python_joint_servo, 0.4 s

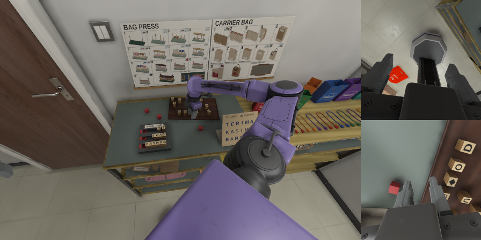R joints 95 90 69 104 -67 -89 -27, 417 -482 87, 0 1 -100, 92 -38 0, 31. L joints 152 41 54 105 98 110 -166, 427 176 406, 0 0 -100, 0 -100 0, 94. Torso joints 776. Head -46 51. Camera 103 -55 686, 44 -45 -78, -72 -69 0
right.servo_j([1.662, 1.577, 1.213, 1.822, -1.174, -1.559, -0.466])
right.gripper.move(0.031)
left.servo_j([2.655, 0.715, 0.945, 1.839, 1.717, 1.927, -2.896])
left.gripper.move(0.094)
torso.move(0.776)
head.move(-0.807, 0.890)

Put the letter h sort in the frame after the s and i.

right.servo_j([1.673, 1.668, 1.173, 1.593, -1.141, -1.517, -0.928])
